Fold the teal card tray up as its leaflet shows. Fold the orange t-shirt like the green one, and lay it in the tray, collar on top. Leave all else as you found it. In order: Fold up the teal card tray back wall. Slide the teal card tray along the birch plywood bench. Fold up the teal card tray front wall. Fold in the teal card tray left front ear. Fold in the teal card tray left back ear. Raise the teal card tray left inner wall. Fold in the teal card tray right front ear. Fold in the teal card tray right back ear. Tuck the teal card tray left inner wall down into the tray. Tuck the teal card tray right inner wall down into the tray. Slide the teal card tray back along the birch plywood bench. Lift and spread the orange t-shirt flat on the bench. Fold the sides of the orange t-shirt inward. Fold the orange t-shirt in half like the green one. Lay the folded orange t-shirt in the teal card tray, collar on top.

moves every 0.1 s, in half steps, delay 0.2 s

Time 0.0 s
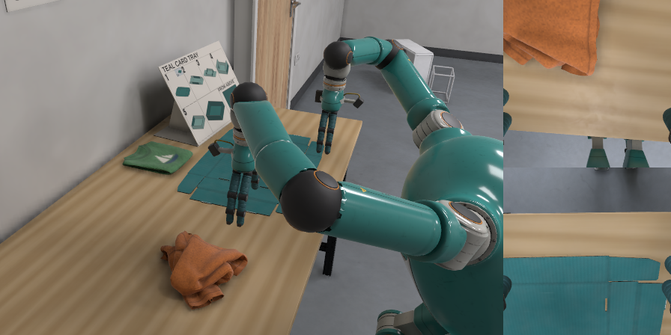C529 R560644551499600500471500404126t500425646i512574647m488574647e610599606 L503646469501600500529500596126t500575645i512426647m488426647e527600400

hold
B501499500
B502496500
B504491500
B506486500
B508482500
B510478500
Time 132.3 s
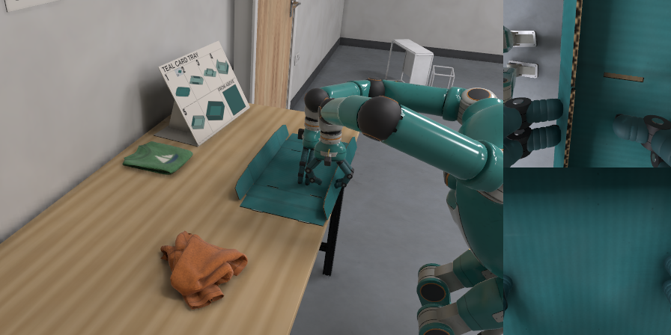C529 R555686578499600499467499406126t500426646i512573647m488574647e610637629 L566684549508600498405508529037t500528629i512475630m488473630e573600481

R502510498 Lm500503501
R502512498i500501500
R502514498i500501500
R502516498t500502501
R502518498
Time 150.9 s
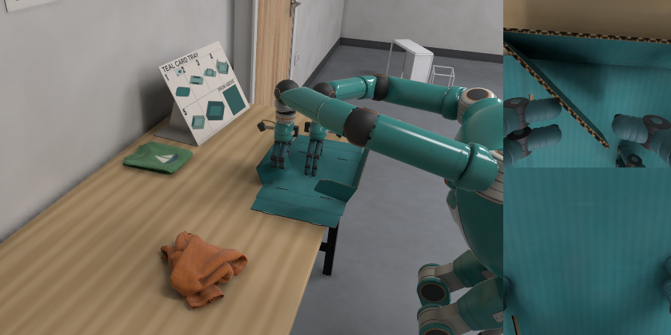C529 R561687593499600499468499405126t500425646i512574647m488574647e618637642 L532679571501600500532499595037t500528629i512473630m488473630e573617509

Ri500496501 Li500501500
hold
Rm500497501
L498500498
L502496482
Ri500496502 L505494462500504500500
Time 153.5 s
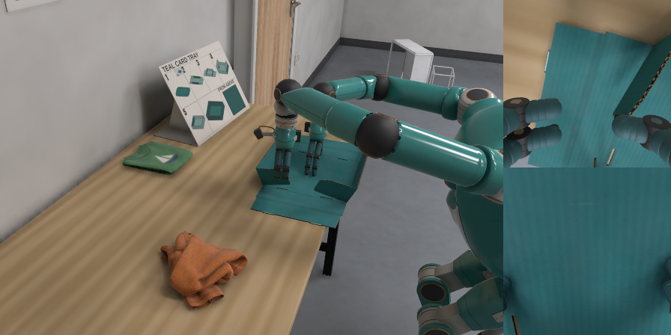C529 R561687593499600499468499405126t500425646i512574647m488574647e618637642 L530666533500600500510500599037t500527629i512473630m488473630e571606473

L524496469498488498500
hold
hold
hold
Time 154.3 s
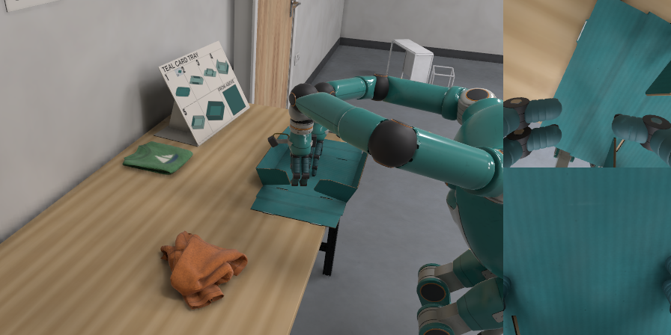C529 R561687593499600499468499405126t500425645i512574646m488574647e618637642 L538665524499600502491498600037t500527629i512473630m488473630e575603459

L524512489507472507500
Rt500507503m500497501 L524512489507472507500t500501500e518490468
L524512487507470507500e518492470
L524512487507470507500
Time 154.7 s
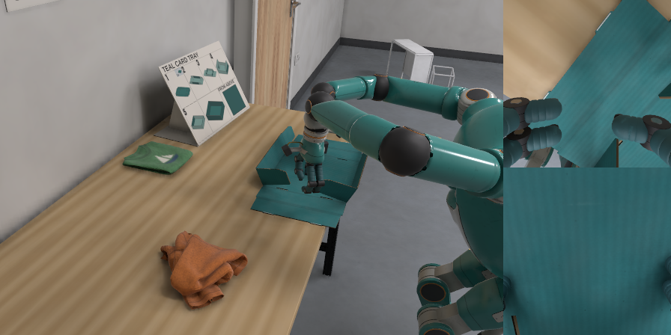C529 R561687593499600499468499405126t500425645i512574646m488574646e618637642 L544668521492599506470492595037t500527629i512473630m488473630e578603451

Ri500497502 L524514487507472507500
L524512489507472507500i500499500m500499500
L526512489507470509500
L526514487507470509500
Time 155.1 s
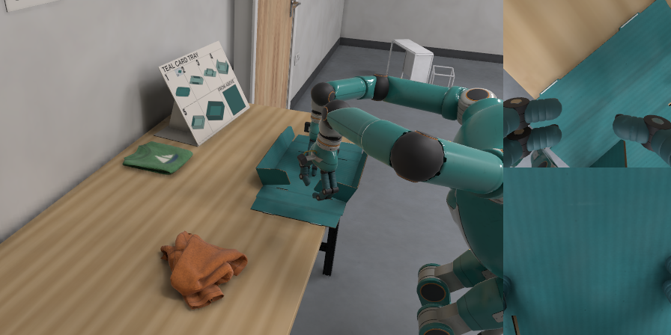C529 R561687593499600499468499405126t500425646i512574647m488574646e618637642 L549670518484598509451484586038t500528629i512473630m488473630e582602444

Rt500506502 L524514487507470507500
Ri500496501 L522514487507472507500t500501500
L519520490507478507500
L517526494507482507500
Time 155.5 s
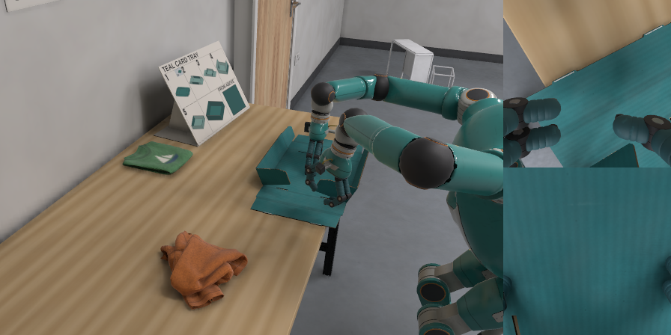C529 R561687593499600499468499405126t500425646i512574647m488574646e618637642 L555673516476597509434476571039t500528629i512472630m488472630e584603439

Rt500506502 L515530496507484507500
L513530496509486507500
Rm500497502 L513530496509486507500
L515530496509486507500i500499500e503504494
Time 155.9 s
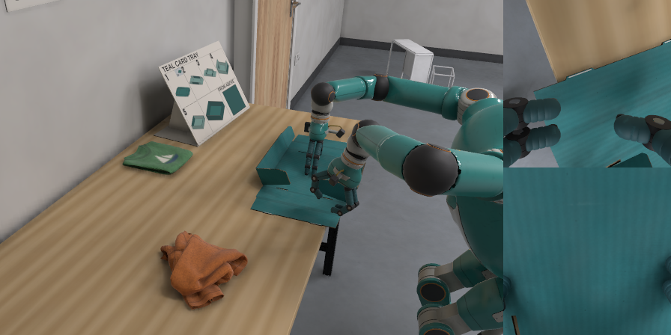C529 R561687593499600499468499405126t500425645i512574647m488574646e618637642 L559678514469594511427469560039t500529629i512472630m488472630e586605436

Rt500506503 L515530496509486507500
L513528496509486507500
L513530494507486507500
L513528496507486507500
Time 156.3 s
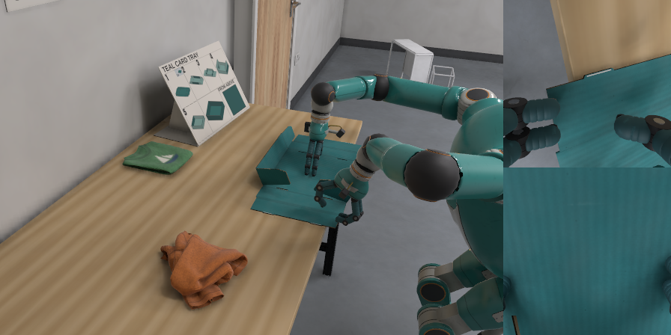C529 R561687593499600499468499405126t500425646i512574647m488574647e618637642 L562684513462591514423460549040t500529629i512472630m488472630e586607434

L508518499
L502506500502498500500
Rt500506502
hold
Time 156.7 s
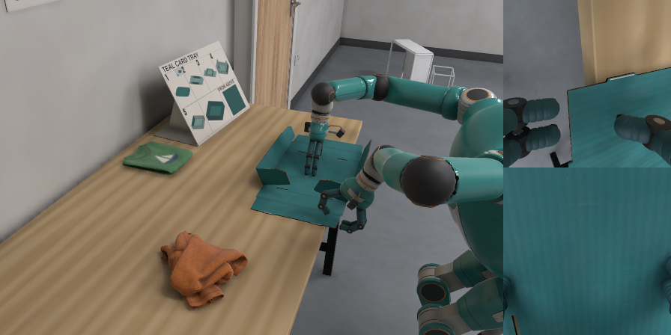C529 R561686593499600499468499405126t500425646i512574647m488574647e618637642 L564689512458589515421456542040t500529629i512472630m488472630e585610434

Rm500497501 L498502502
Rt500505502 L496508501
L492516503
L492518503
Rt500505502m500496501 L492518503
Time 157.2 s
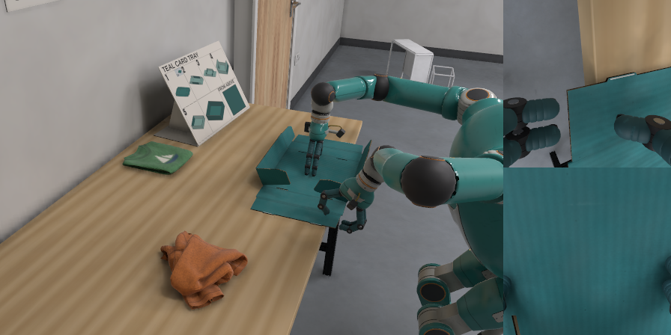C529 R561687593499600499468499405126t500425646i512574647m488574647e618637642 L564689512458589515421456542040t500529629i512472630m488472630e585610434

L485510504
L479504507
Rm500497501 L479500507
L481500508
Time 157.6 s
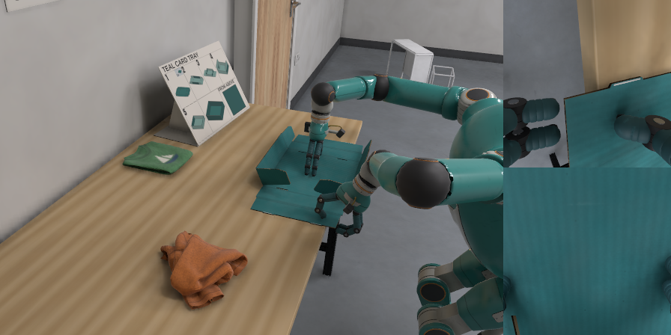C529 R561687593499600499468499405126t500425646i512574647m488574647e618637642 L562692513458589515421456542040t500529629i512472630m488472630e583612435

L485492504
L492486501e504490501
L494480499498502502500e506484499
L496478501496506501500
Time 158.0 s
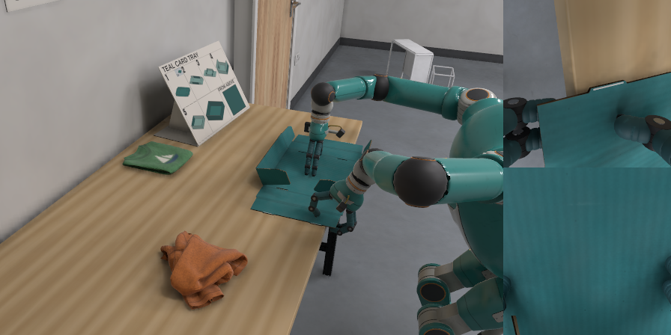C529 R561687593499600499468499405126t500425646i512574647m488574646e618637642 L558692514458589515421456542040t500529629i512472630m488472630e583611436

L496476503494512499500
L495472507492516499500
Rt500504501 L494468511490518497500
L494464513489520494500
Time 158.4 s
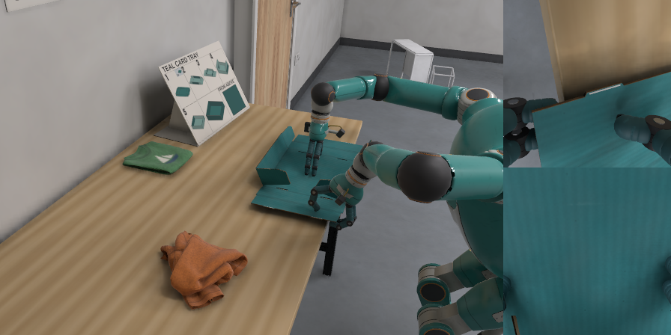C529 R561687593499600499468499405126t500425646i512574647m488574646e618637642 L557687514458590515423456547041t500529629i512471631m488471631e584609436

L496462518487520492500
L499462522487522490500
Rt500505502 L501462526487522488500m500503499
L504462531487520488500e491472535
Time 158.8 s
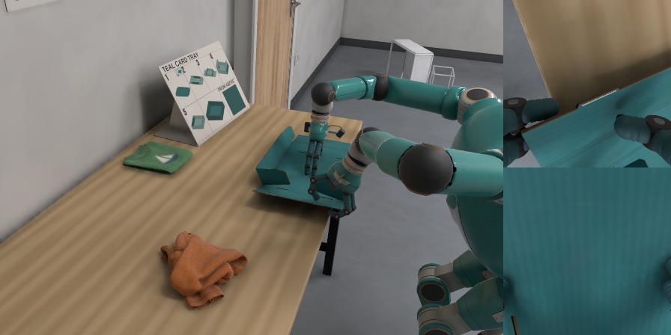C529 R561687593499600499468499405126t500424645i512574647m488574646e618637642 L557680517463592513430463561041t500529629i512471631m488470631e584605438

L505464535488520486500m500504498
Ri500497501 L507468537488518484500
L509472540490514483500m500505498
L513476542492510483500
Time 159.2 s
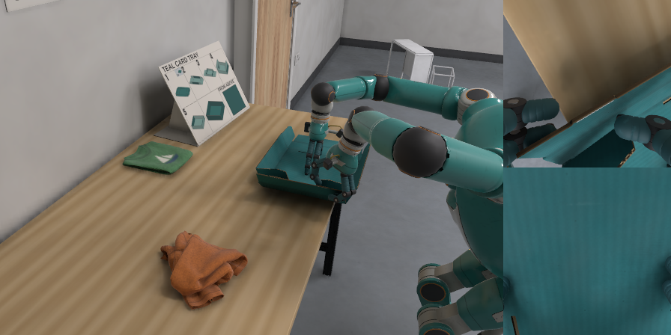C529 R561687593499600499468499405126t500424645i512574647m488574646e618638642 L558672523473596509438475574042t500529629i512471631m488470631e582600445

Rt500506503i500497502 L514480544494506483500
L513486542496504485500
L506492527
L501498510498500498500
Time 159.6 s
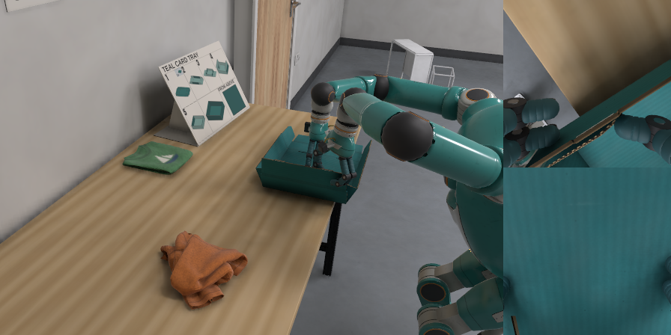C529 R561687593499600499468499405126t500424645i512574647m488574646e618638642 L561666532485599505442487581040t500529629i512471631m488472631e579597456

Ri500497501
hold
Rm500498502 L499500504500500498500
L504498519499502494500
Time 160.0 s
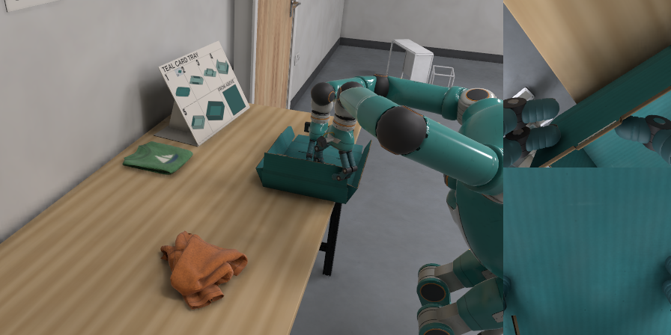C529 R561687593499600499468499405126t500425646i512574647m488574646e618637642 L562665535489599504443490581040t500529629i512471631m488472630e578596460

L509498536495504489500e492492541
L512500544495504489500m500502499
Rt500505502m500497501 L511500542497504492500
L509504536497502492500
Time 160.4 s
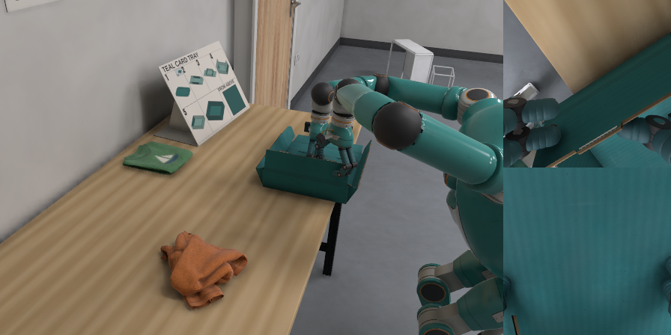C529 R561686593499600499468499405126t500425646i512574647m488574647e618637642 L564665540494600502444495583040t500529629i512471631m488472630e577596464

Rm500497500 L508506531497500492500
L505504521499500494500m500502499
hold
hold
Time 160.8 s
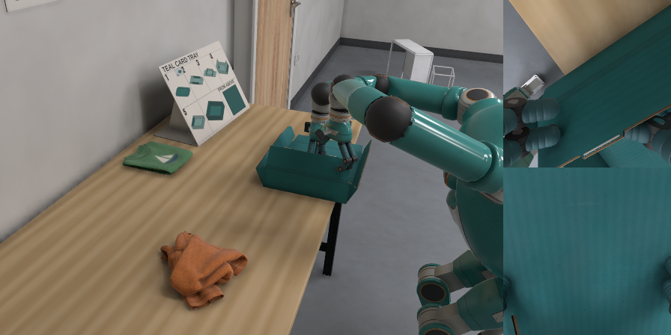C529 R561687593499600499468499405126t500425646i512574647m488574647e618637642 L566665547500600500445500584040t500529629i512471631m488472630e575596473

Ri500497501
Rt500504501i500497500
hold
L498502498
L493498479501498504500
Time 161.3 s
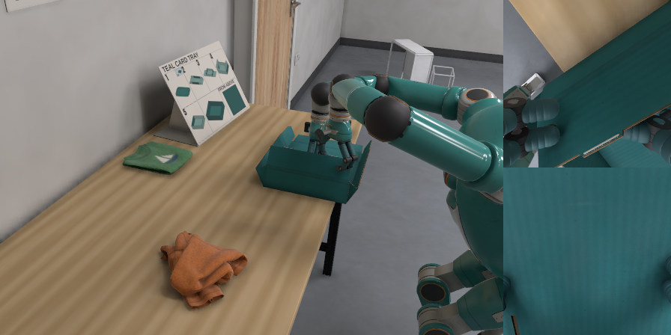C529 R561687593499600499468499405126t500425645i512574646m488574646e618637642 L566665547500600500445500584041t500529629i512471631m488472630e575597474

Rt500505502 L485496460503496510500
L481498449506494515500m500501500
L479502445506494517500m500501501
Ri500498502 L479508443504496517500e519498436
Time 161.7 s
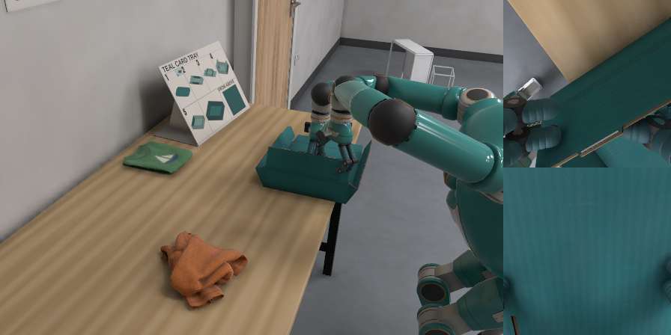C529 R561687593499600499468499405126t500424645i512574646m488574646e618637642 L564665542495600502444496583040t500529629i512471631m488473630e576596469

L481512445504500513500m500500501e520502440
L483514445503504508500
Ri500497502m500497502 L483514449499508506500m500499500
Rt500506503 L483500459498512502500
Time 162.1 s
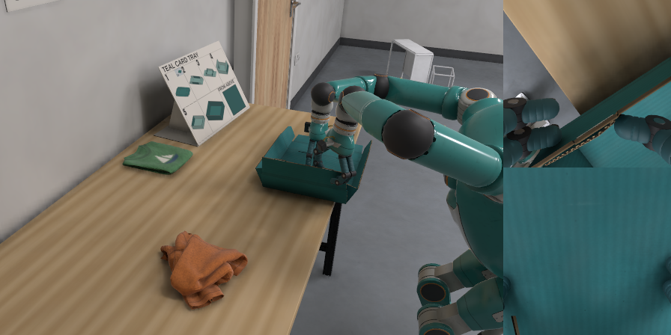C529 R561687593499600499468499405126t500425645i512574647m488574646e618637642 L560666530484599506444486582040t500529629i512471631m488473631e579596455

L486482472494518497500m500499500
Ri500497501 L486464486493526493500
L486456500491532491500
L487466520493530491500
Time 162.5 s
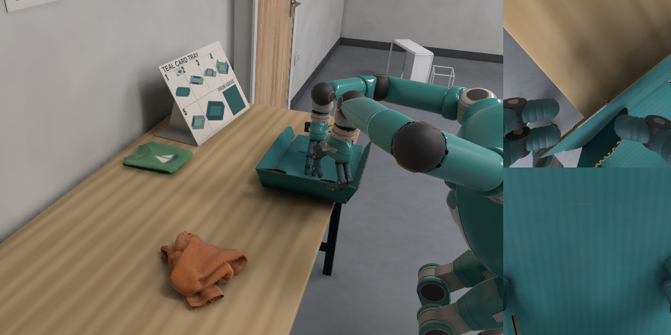C529 R561686593499600499468499405126t500425646i512574647m488574647e618637642 L557664522485599506454488588040t500529629i512471631m488472631e582599446

L489478539495526491500
L490484547495522493500
L492484547495522493500e485488554
Rm500497501 L492484547495522493500e487488555
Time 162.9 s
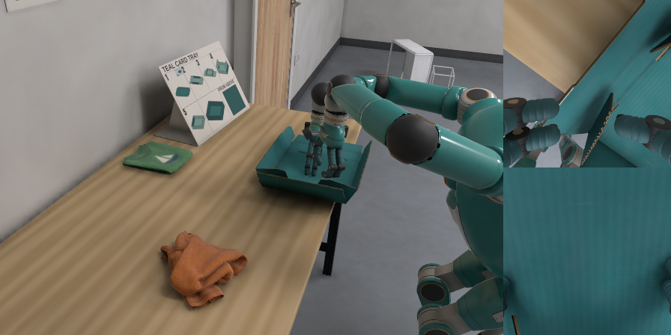C529 R561687593499600499468499405126t500425646i512574647m488574647e618637642 L555657527492600504473494596040t500529629i512471631m488472631e581597451

Rt500505502 L490484547497522494500e487494555
L489484549497524492500e487498555
L492486545497522494500
L494492527499512496500
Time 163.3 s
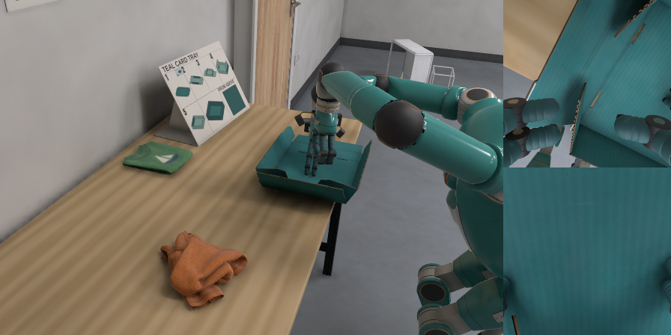C529 R561687593499600499468499405126t500425646i512574647m488574647e618637642 L553654537498600501489498599040t500529629i512471631m488472631e577595463

Ri500497501
Rt500504501i500496500 L498500500500500500500
hold
hold
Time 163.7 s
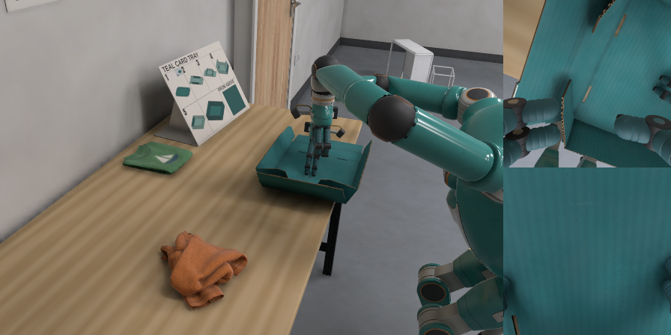C529 R561687593499600499468499405126t500425646i512574647m488574647e618637642 L553652542501600500497500600040t500529629i512471631m488472631e576595471

Ri500497501 L498502502t500505506i500495506m500494506
Rm500497501 Lt500517514i500481514m500480514
Lt500533516i500465516m500465516
Rt500505502i500498502 Lt500538511i500462510m500462510
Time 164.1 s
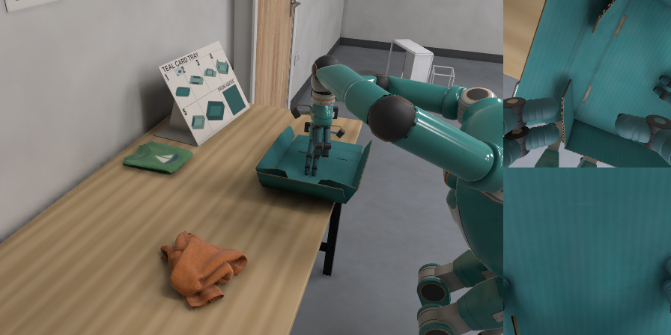C529 R561687593499600499468499405126t500424645i512573646m488574647e618637642 L553652542501600500498500600046t500532633i512469634m488469634e576595471

Rm500497501 Lt500526504
Lt500516499i500487499m500487499
hold
hold
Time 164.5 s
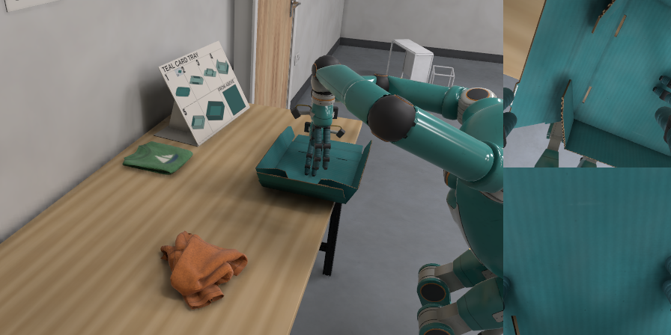C529 R561687593499600499468499405126t500425645i512574647m488574646e618637642 L553652542501600500497500600125t500570647i512428647m488428647e576595471

R506496503 L499502510500506500500
R507474505t500512504i500492503m500491503 L497504522500512500500
R507454505t500523506i500482505m500482505 L499504526500514500500
R511448506500502500500t500526505i500479505m500479505 L499502524500514500500
R519458513500508500500t500494496i500504497m500503497 L499502524500514500500
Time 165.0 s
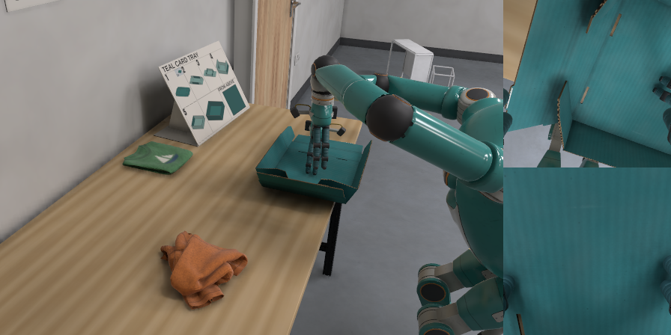C529 R562684593500600499468499405124t500430647i512571648m488571648e618636643 L552653544501600500502500600126t500575646i512426646m488427647e575595473

R527472522500514500500t500487494i500509495m500508495 L499504524500514500500
R533478525500518500500t500486494i500510495m500510495 L499504524500514500500
R535478525500518498500t500499498i500498498m500501498e527476528 L499504524500514500500
R533478525500518498500t500505499i500497499m500496499e527474526 L501510526500510500500
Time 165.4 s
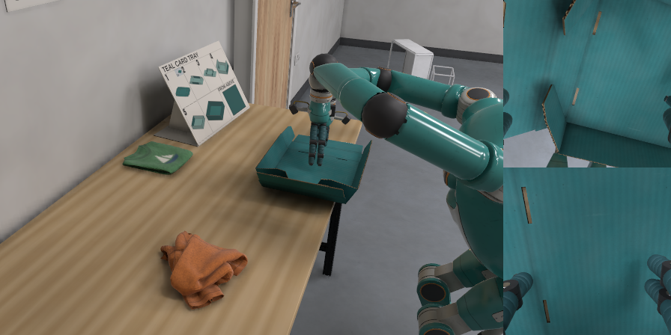C529 R566675596500600499463499407108t500438648i512564649m488562649e621632646 L552653549501600500512500599126t500575646i512426646m488427647e575596478

R531478524500518500500t500507500i500496500m500495500e529480526 L502518531500508500500
R533478527500518500500i500496500m500495500 L502520531500508502500
R533480525500518498500t500502500i500496500m500495500 L502522531500508502500
R532488516500518498500i500496500m500495500 L502520531502506500500
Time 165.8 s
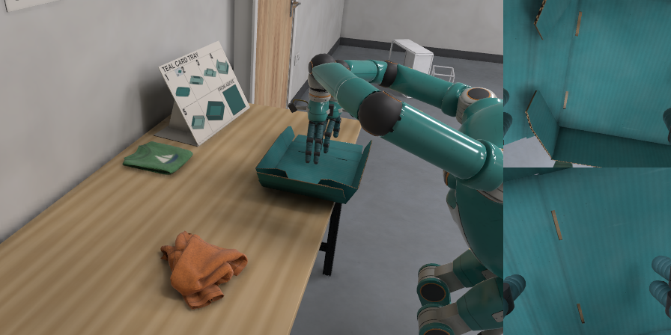C529 R573670601500600499451499413106t500439646i512563647m488561646e627627652 L552655555501600500521500598126t500575646i512426646m488426647e574598484

R531496508500518500500t500501500i500496500m500495500 L504520531502506500500
R532500504500518500500t500502500i500496500m500496500 L504520531500508500500
R532500504500518500500t500503500i500495500m500495500 L502520531500508500500
R531500506500520500500t500503500i500495500 L502522531500508500500
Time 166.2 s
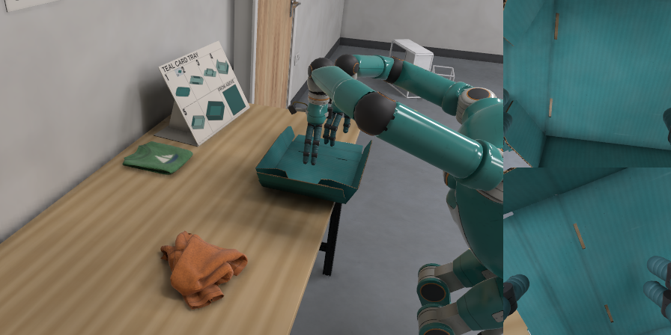C529 R580667605500600499439500421099t500441646i512558647m488556646e633626656 L553660562501600500526500597126t500575646i512426646m488426647e573600490

R533502506500520498500t500503500i500495500m500495500 L502522529500506500500
R534502504500518498500t500503500i500495500m500497500 L502530516500504500500
R532500504500518500500t500503500i500495500m500496500 L501538506e497510504
R532500504500518500500t500504500i500496500 L500544500
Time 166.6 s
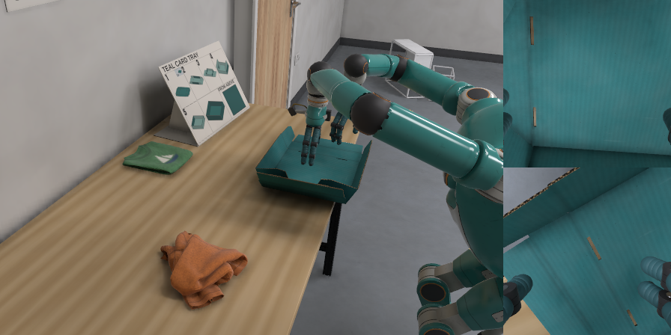C529 R587667606500600500428500431090t500444646i512553647m488551646e638625660 L554664568501600500531500595126t500575646i512426646m488426647e573603496

R534500504500518498500t500504500i500495500m500496500 L500542500
R532500504500520498500t500504500 L500544500
R531500506500520500500t500504500i500495500m500495500 L500542500
R532500504500518500500t500504500i500497500 L500542500
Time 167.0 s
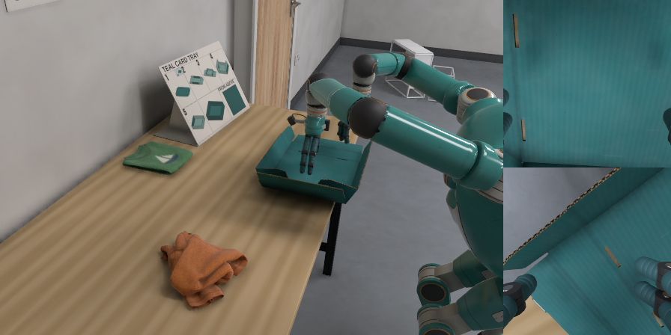C529 R595667607500600500419500441082t500448646i512548647m488548646e643624663 L554673569501600500532500595126t500575646i512426646m488426647e572607497

R534500504500518500500t500504500i500496500m500495500 L500542500
R533502506500518500500t500503500 L500532500
R529502506500518500500t500503500 L500522500
R518500502498512498500t500503500 L500514500
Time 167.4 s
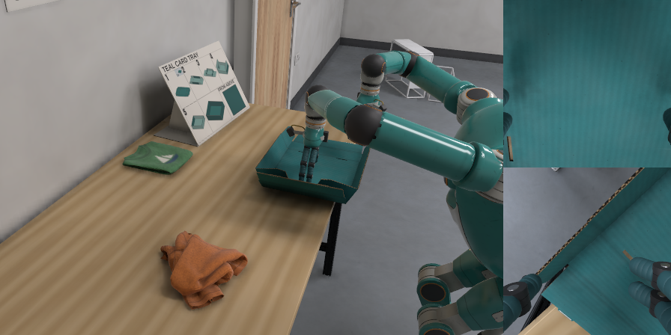C529 R602667608500600500412500453073t500453646i512543647m488543646e649623665 L554682569501600500532500595126t500575646i512426646m488426647e571611497

Rt500503500i500497500m500497500 L500516500
R500500500500500500500t500509499i500492499m500492499 L498516500
Rt500502500i500499500m500501500 L500514500
Ri500502500m500502500 L500510500
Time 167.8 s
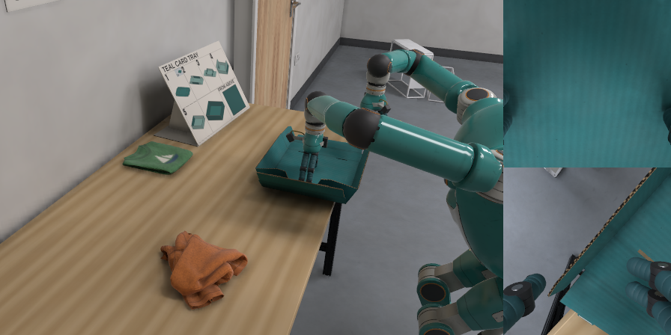C529 R606667609500600499408500461068t500456646i512541647m488541646e653622667 L554686569501600500532500595126t500575646i512426646m488426647e570613498

hold
hold
Li500501501
hold
Lm500501501
